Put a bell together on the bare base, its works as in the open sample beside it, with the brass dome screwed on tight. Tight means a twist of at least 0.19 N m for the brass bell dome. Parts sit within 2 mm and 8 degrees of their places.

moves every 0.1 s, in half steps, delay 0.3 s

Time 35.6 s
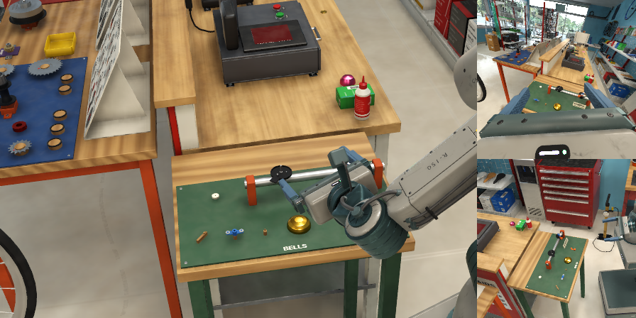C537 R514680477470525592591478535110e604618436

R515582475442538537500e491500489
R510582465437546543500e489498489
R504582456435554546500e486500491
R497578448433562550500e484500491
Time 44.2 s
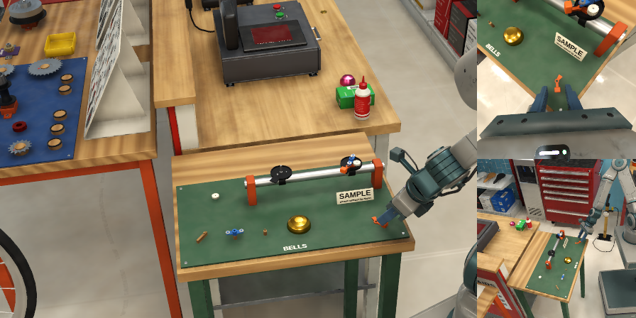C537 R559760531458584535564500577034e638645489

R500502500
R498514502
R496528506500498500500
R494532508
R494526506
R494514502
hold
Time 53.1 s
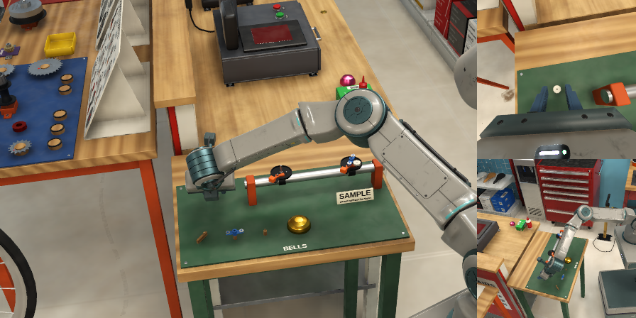C537 R461761564499579561600500502034e543683517

R500512506
hold
hold
R500500500502500500466
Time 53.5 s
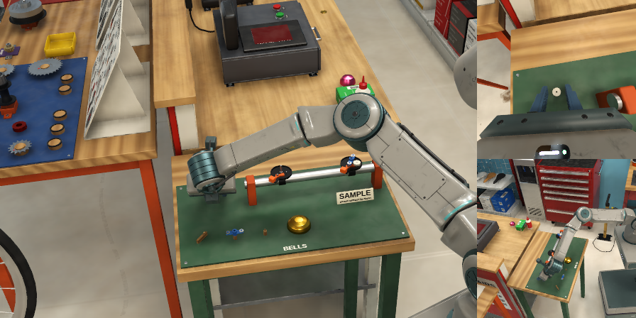C537 R461765567499579561600500502034e542686518

hold
hold
hold
hold
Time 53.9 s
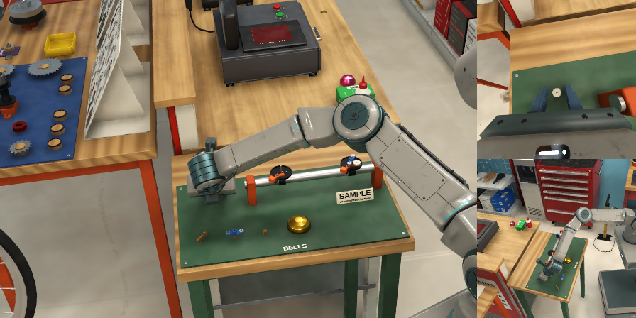C537 R461766567499579562600500502026e542687518

hold
R502472500
R508442500
R524414497500494500500
R546410495498482500500
R572416494498460500500e621410517
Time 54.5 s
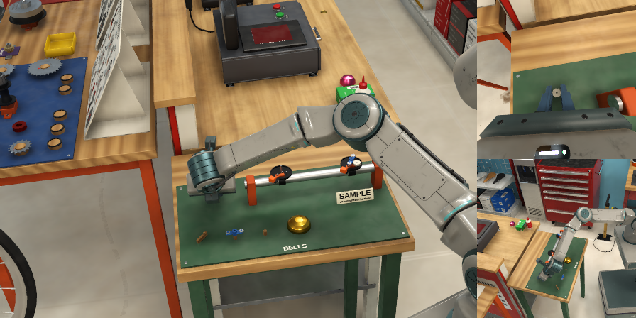C537 R461763567499578562600500502016e542686518

R595430489498440500500e659410517
R609440484500430500500e680418506
R615444481500430500500
R613448478498430500500
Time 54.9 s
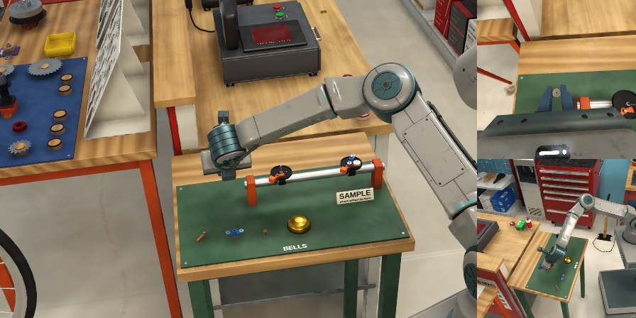C537 R471746566488579561598500520016e556671519

R605458480498430500500
R585492485498446502500
R559528491498468502500e582522503
R530548496498486500500e537530514
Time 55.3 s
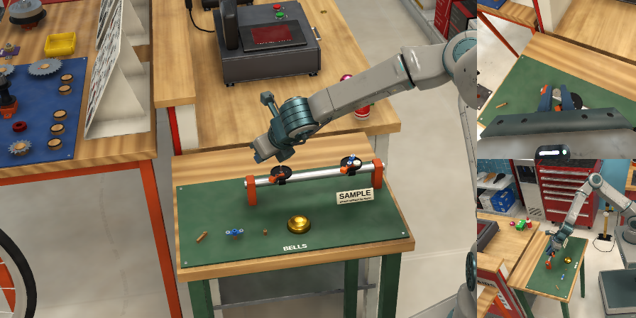C537 R494735562461579548577499563016e591656517

R512544499
R502528498
hold
hold
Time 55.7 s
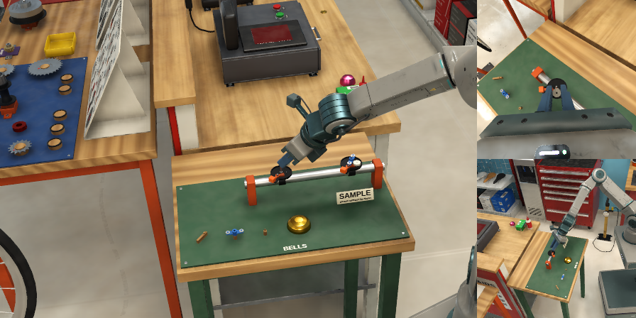C537 R504740560452579538563500578016e610657516

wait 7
R500502502
R500506506
R498510506
R498512504
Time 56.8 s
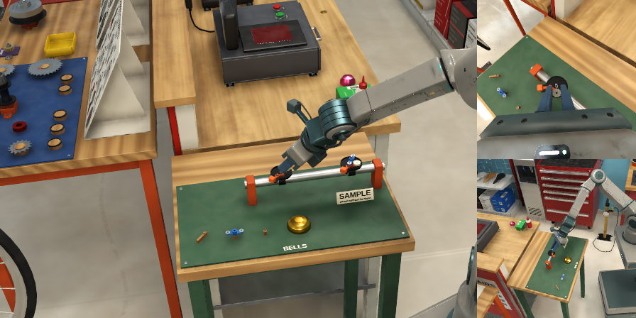C537 R504742560452579538563500578016e610659517

R500510500
R502510500
R500512500
R500512500
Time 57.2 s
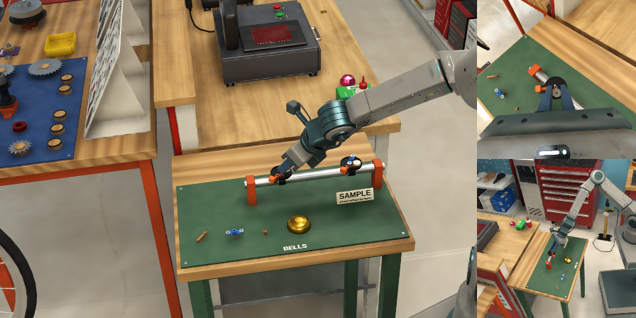C537 R504744561452579538563500578016e609660518

R500508500
hold
hold
R500500500500500500500
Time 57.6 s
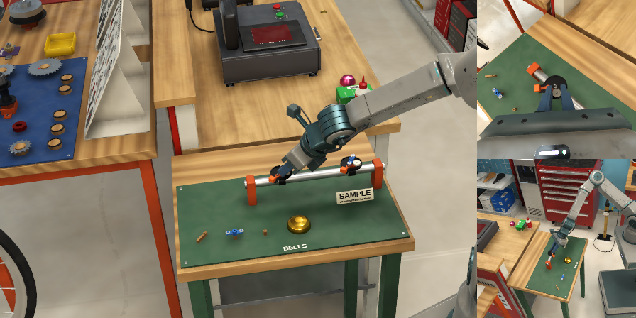C537 R504746561452579539563500578016e609661519

hold
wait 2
R500500502500500500510
R500502500500500500506
R500504500
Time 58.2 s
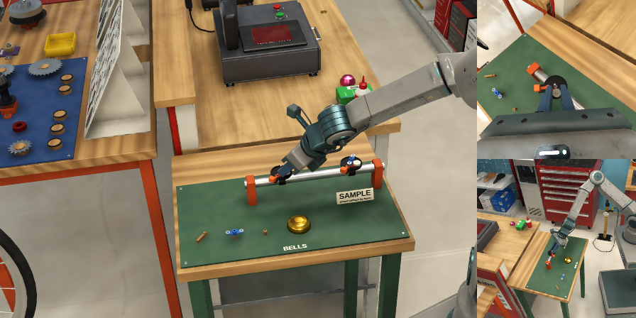C537 R504746561452579539563500578016e609661519

hold
hold
hold
R496484494498496500505
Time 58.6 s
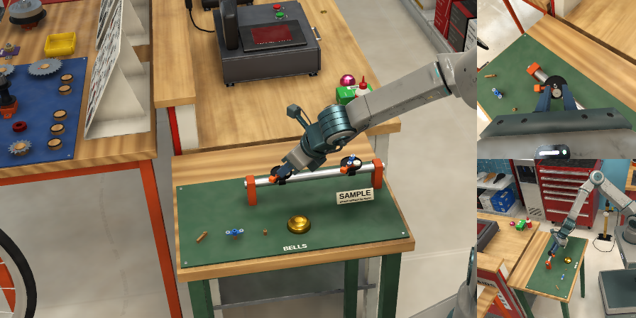C537 R504746561452578539562500578022e609661519

R487468481498486500500
R459464446500460498500e504502500
R431478408500434498500e503538524
R416492389498418498500e495576546
R416502391498416498500
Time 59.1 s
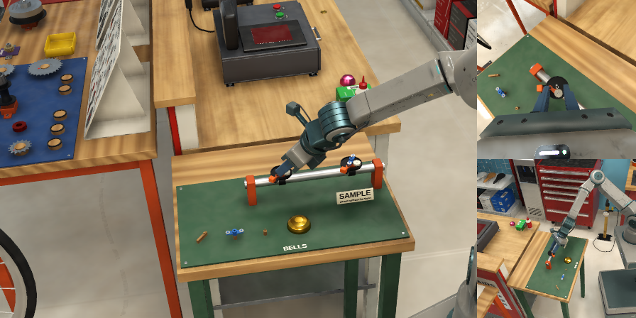C537 R503743560450579537560500580027e609659518

R421524405498428498500
R422548423500448500500
R433572450500472500500
R445582475
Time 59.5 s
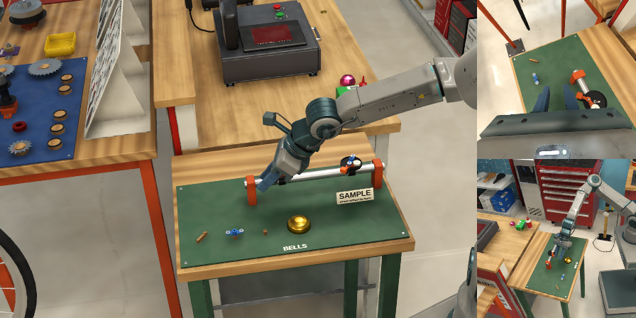C537 R488741540441580509514500599027e608671525

R465572490500498500500
R476550497
R490524499
hold
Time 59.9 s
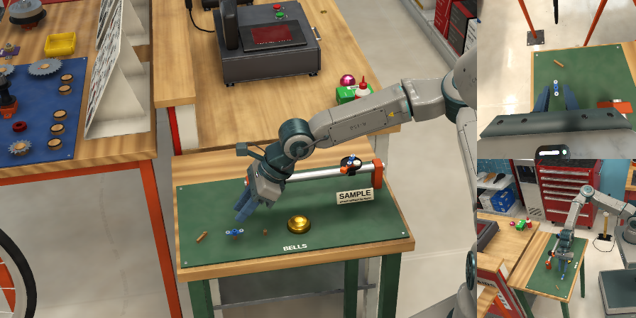C537 R474753529441580494489500599027e595684531

hold
hold
hold
hold
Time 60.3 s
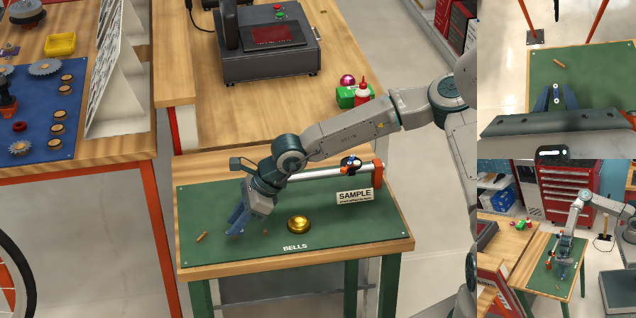C537 R471760529441580494489500599027e590687532

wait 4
R508488498
R518478497
R516480499
hold
hold
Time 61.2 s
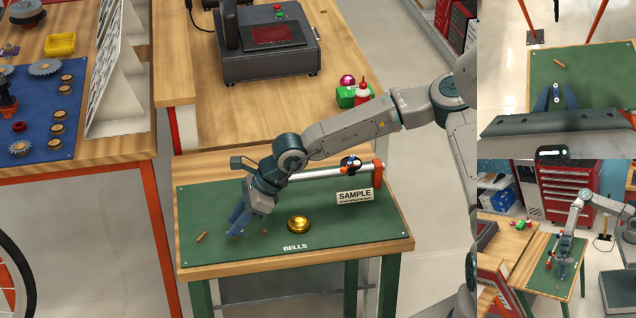C537 R472758529441580494489500599027e591686532

hold
hold
hold
hold
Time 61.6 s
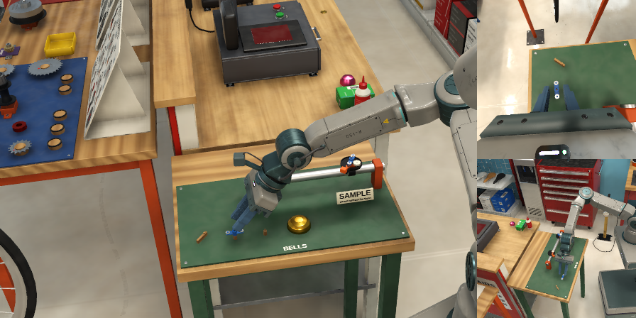C537 R474757529441580494489500599027e593685532

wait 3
R496512498
R490524497e488518505
R486530497
R490524499
R494514500
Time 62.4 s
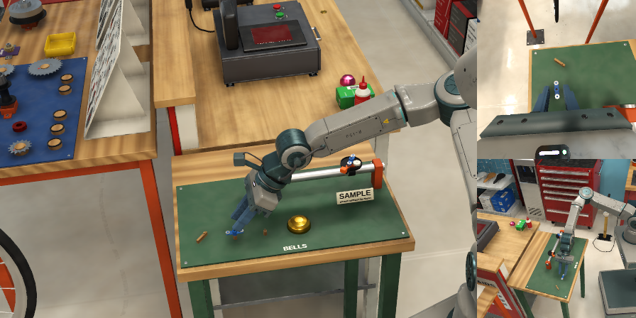C537 R474757528441580494489500599027e593685532

hold
hold
hold
R502498500500500500473
